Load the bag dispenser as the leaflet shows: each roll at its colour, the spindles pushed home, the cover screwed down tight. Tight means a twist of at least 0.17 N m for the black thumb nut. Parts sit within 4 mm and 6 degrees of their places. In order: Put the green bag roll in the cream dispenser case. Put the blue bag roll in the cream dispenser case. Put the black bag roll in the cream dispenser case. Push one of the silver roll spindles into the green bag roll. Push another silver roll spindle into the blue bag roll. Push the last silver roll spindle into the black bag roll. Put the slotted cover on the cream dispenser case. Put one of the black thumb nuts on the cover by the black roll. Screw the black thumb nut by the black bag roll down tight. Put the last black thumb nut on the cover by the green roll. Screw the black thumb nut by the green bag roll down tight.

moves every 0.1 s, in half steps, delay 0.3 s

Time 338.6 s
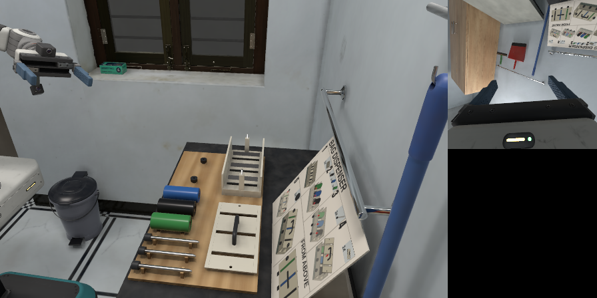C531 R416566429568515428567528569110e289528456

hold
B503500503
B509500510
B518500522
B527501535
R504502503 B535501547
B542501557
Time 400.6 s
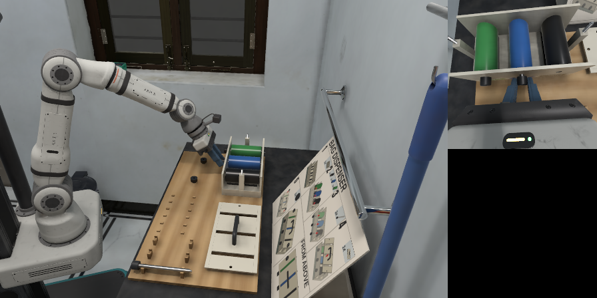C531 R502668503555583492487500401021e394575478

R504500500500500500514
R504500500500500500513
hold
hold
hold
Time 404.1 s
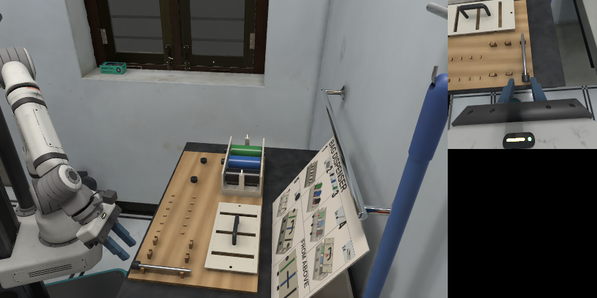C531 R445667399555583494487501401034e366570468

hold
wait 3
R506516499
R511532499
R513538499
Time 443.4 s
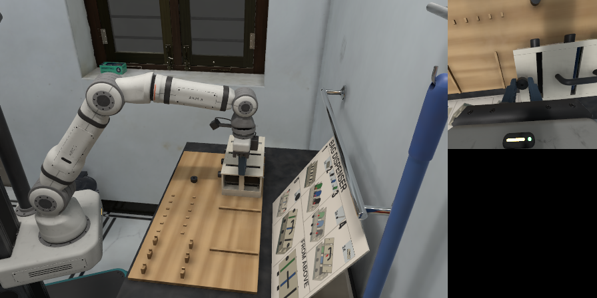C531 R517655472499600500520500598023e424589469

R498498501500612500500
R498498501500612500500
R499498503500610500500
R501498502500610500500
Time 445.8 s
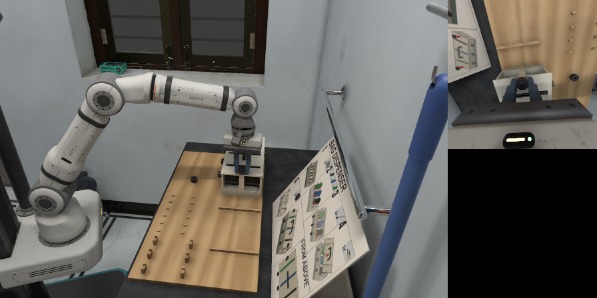C531 R516656472499600500408499539023e425589469

R500498500499586498500
R500498500500542500500
hold
hold
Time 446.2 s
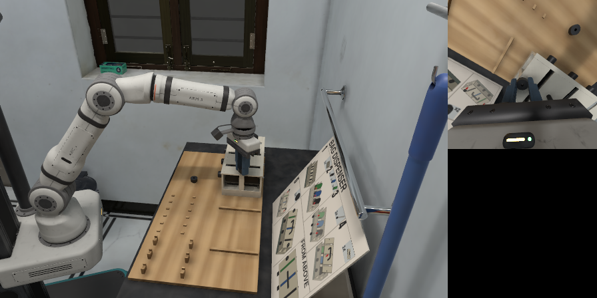C531 R516656472499600500470500596023e424589469

R500498500500500500514
R500498500500500500510
hold
hold
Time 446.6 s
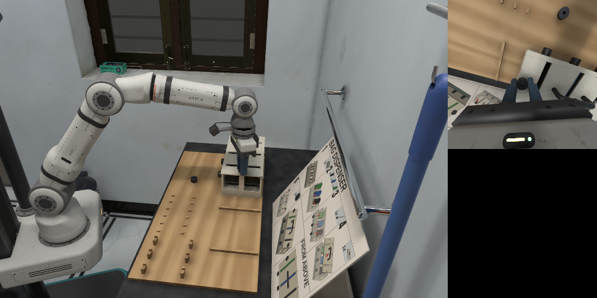C531 R516656472499600500475500597023e424589469

R500500500500492500500
R500500500500454500500
R500500500500412500500
R500500500500392500500
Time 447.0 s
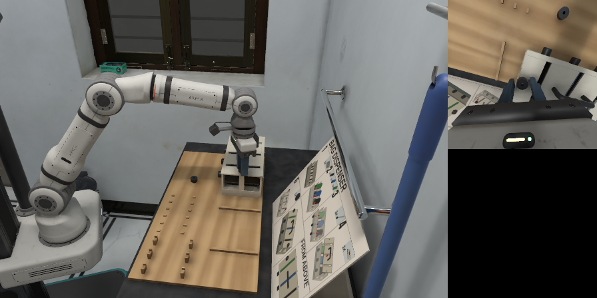C531 R516655472499600500473500596033e424589469

R500498500500390500500
R500498500500390500500
R500500500500390500500
R497500499500388500500
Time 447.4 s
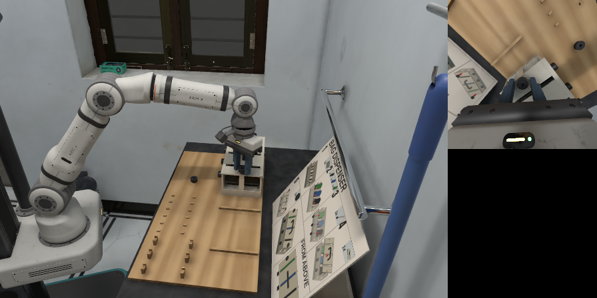C531 R517655472499600500415499553033e425589469

R497500499500388500500
R500500500500390500500
R500500500500390500500
R500500500500390500500
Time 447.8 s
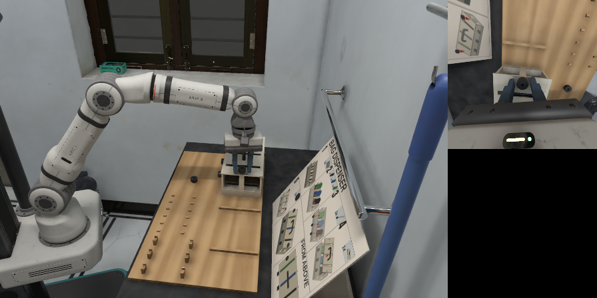C531 R516655472499600500404499473033e424589469

R500498500500390500500
R500498500500390500500
R500500500500388500500
R500500500500388500500
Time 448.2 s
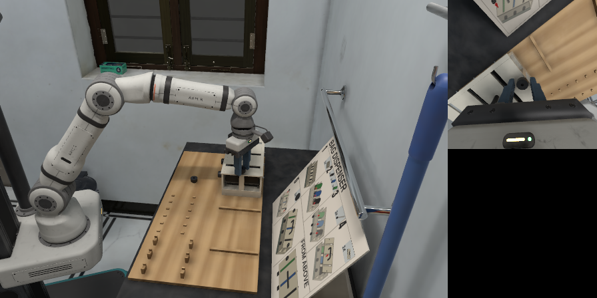C531 R516655472499600500455499411033e424589469

R500500500500390500500
R500500500500390500500
R500500500499390498500
R500500500499390498500
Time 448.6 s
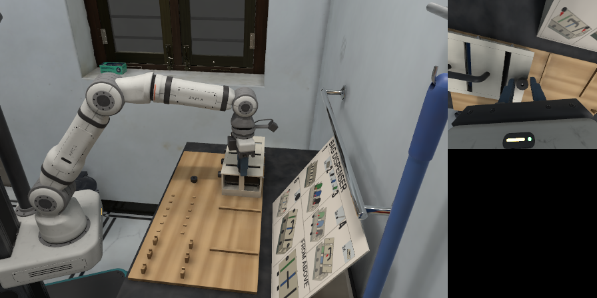C531 R517655472499600500536500407033e425589469

R498498501500388500500
R500498500498388501500
R499500498500390500500
R500500500500390500500
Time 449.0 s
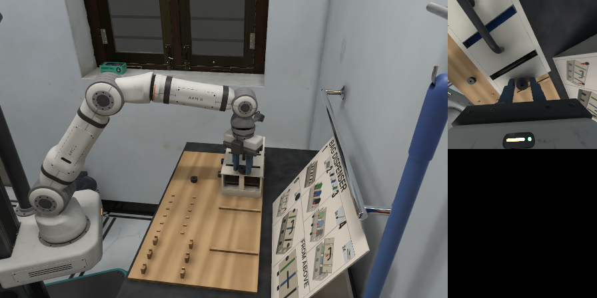C531 R516655472499600500597501475033e424589469

R500500500500390500500
R500500500500390500500
R500500500500388500500
R500498500499388498500
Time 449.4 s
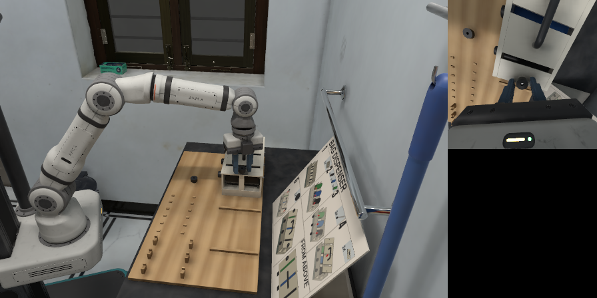C531 R517655472499600500589501546033e425589469

R500500500500398500500
R497500499500436500500
R500500500
hold
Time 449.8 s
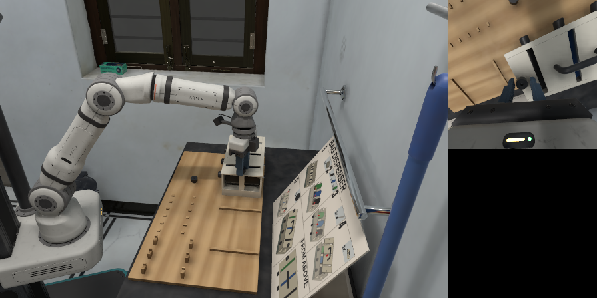C531 R516655472499600499528501596033e425589469

R500498500500500500484
hold
hold
R500500500
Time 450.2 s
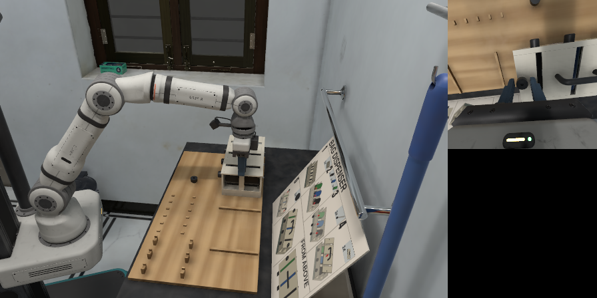C531 R516655472499600499518501598032e424589469

hold
hold
R500500500500508500492
R500500500500546500500
R500500500500588500500
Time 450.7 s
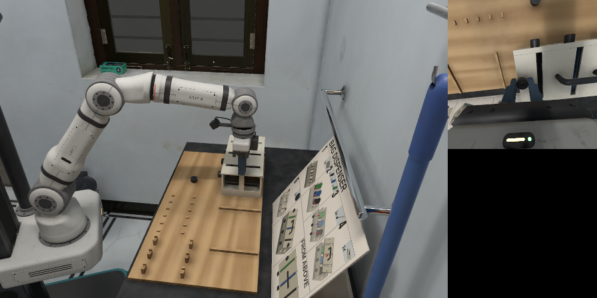C531 R516655472499600499518501598024e424589469

R500500500500608500500
R500500500502610499500
R500500500502610499500
R500500500500610500500
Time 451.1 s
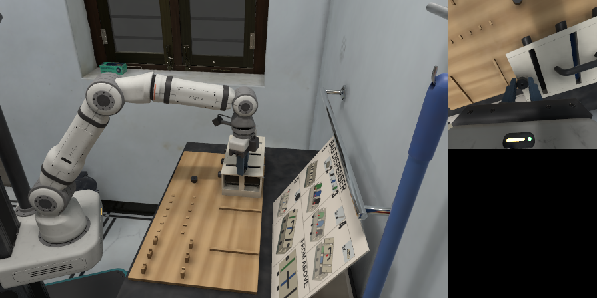C531 R516655472499600499559501581024e424589469

R500500500500612500500
R500500500500612500500
R500500500500610500500
R500500500500610500500
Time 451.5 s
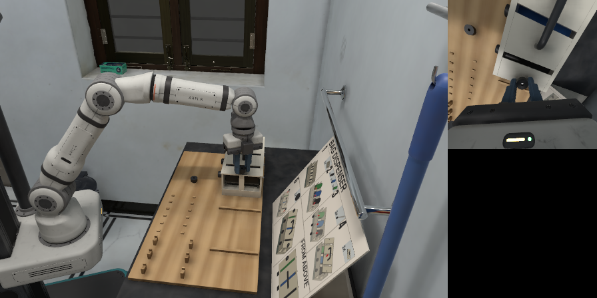C531 R516655472499600500600501500024e424589469

R500500500500610500500
R500500500500610500500
R500500500500612500500
R500500500500612500500
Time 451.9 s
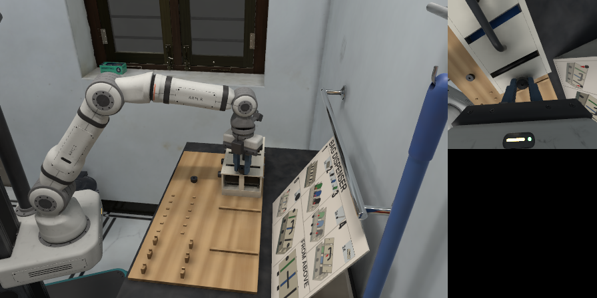C531 R516655472499600499575500434024e424589469

R500500500500610500500
R500500500500610500500
R500500500500612500500
R502500499500612500500
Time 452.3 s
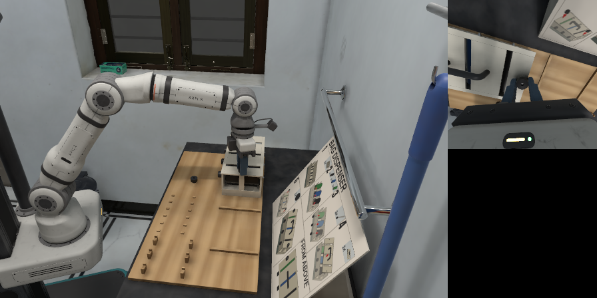C531 R516655472499600499501499400024e424589469

R502500499500610500500
R502500499500610500500
R500500500500612500500
R500498500500612500500
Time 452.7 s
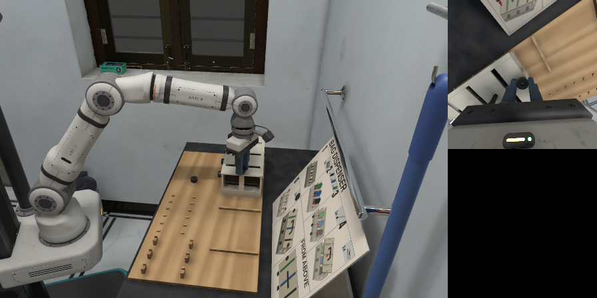C531 R516655472499600500426499432024e425589469

R500498500500610500500
R500498500500610500500
R500498500500610500500
R500498500500610500500
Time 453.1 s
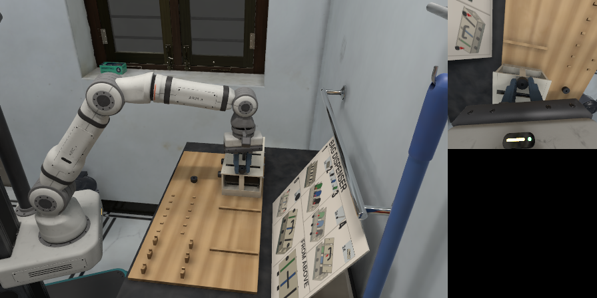C531 R516655472499600500402499519024e424589469

R500498500500612500500
R500498500500604500500
R500498500500564500500
R500498500500522500500
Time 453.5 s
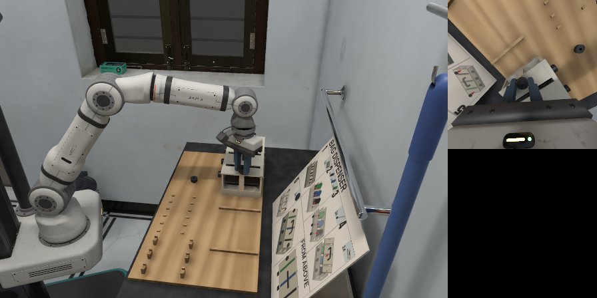C531 R516656472499600500440499580024e424589469

R500498500500504500500
hold
R500498500500500500514
R500498500500500500509
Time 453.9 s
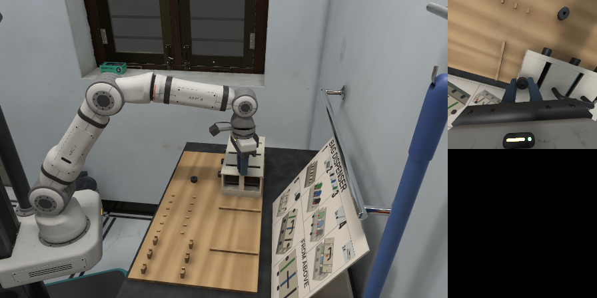C531 R516656472499600500475500597024e424589469

hold
hold
R500500500500492500500
R500500500500454500500
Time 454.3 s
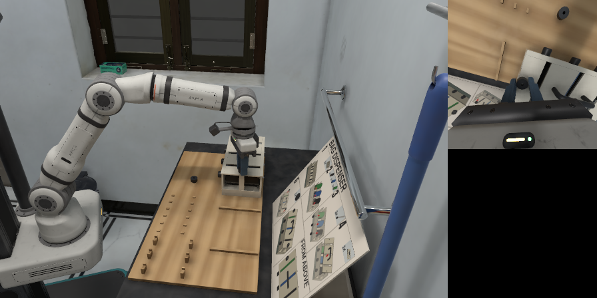C531 R516655472499600500475500597033e424589469

R500500500500412500500
R500500500500392500500
R500500500500390500500
R497500499500390500500
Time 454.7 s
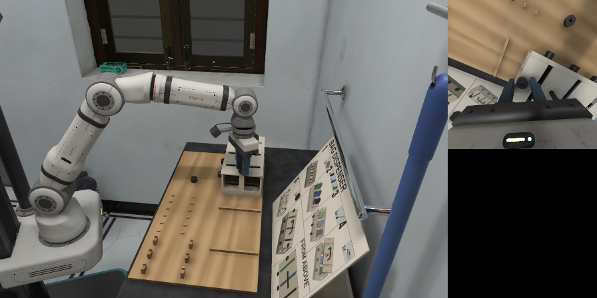C531 R517655472499600500436500577033e425589469

R497500499500390500500
R500500500500388500500
R500500500500388500500
R500500500500390500500
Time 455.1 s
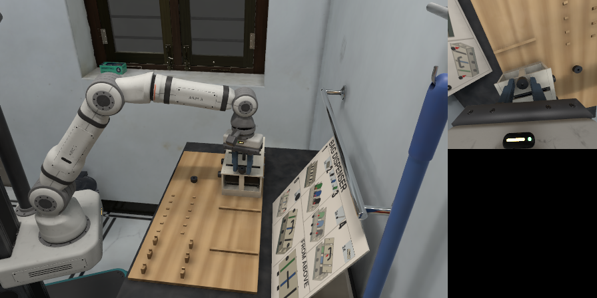C531 R516655472499600500401499515033e424589469

R500498500500390500500
R500498500500390500500
R500500500500390500500
R500500500500388500500
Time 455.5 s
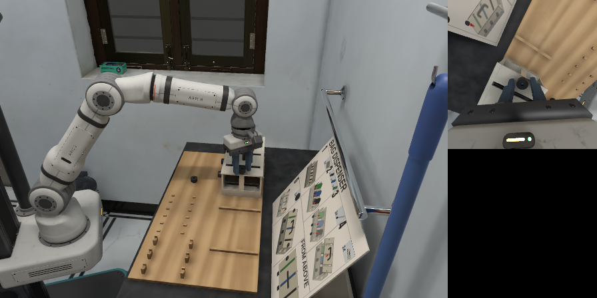C531 R516655472499600500423499436033e424589469

R500500500500388500500
R500500500500390500500
R500500500500390500500
R500500500500390500500
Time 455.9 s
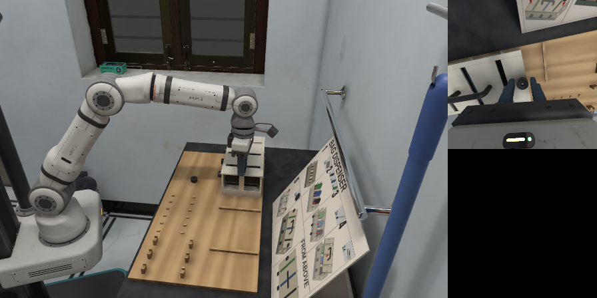C531 R517655472499600500496500400033e425589469

R500500500500390500500
R497498499499388498500
R500498500499388498500
R500498500500390500500
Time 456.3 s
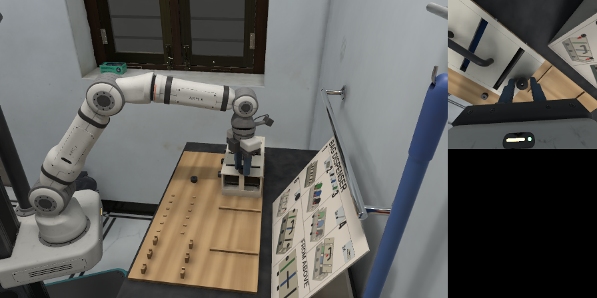C531 R517656472499600500578501437033e425589469

R500500500500390500500
R500500500500390500500
R498500501500390500500
R500502500500388500500
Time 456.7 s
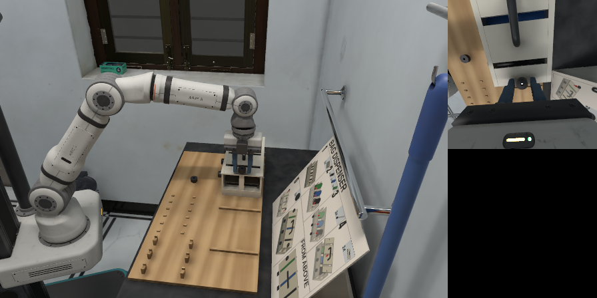C531 R517655472499600500600501506033e424589469

R500500500499388498500
R500498500499390498500
R500498500500398500500
R499500498500436500500
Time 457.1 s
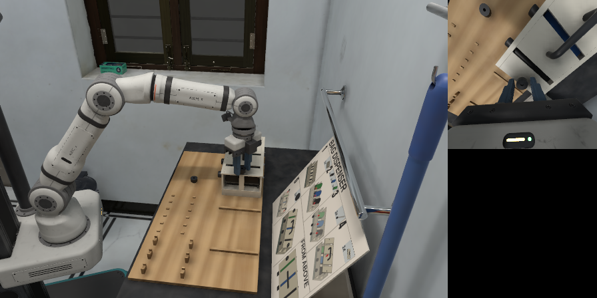C531 R516655472499600500554501584033e424589469

R499500498500476500500
hold
R500500500500502500479
R500500500500502500500
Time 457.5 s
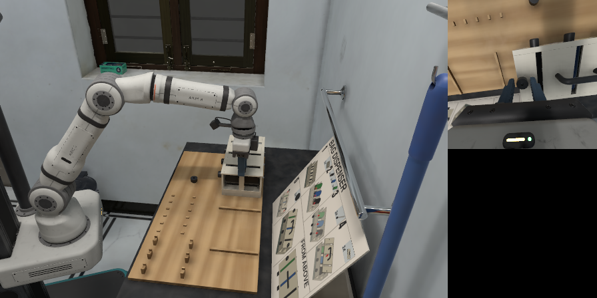C531 R516655472499600500518501598033e424589469

hold
hold
hold
hold
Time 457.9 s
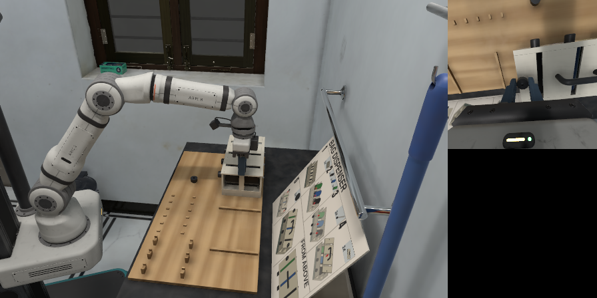C531 R516655472499600500518500598024e424589469

R500500500500508500500
R500500500500544500500
R500500500500584500500
R500500500500602500500
R500500500500606500500
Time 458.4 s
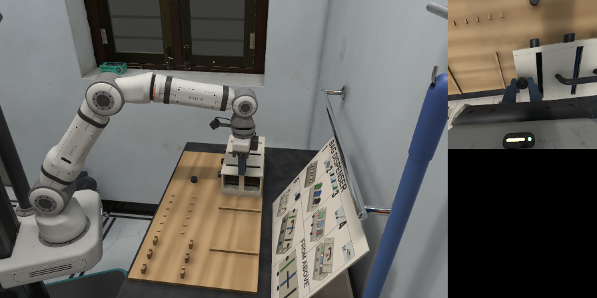C531 R516655472499600500525501597023e424589469

R500500500500606500500
R500498500500606500500
R500498500500606500500
R500498500500606500500
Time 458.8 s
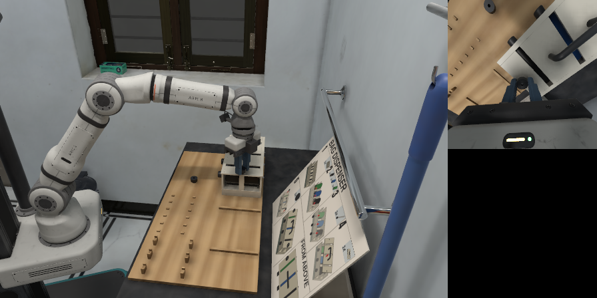C531 R516655472499600500589501545023e424589469

R500498500500608500500
R500498500500608500500
R500498500500606500500
R500498500500606500500
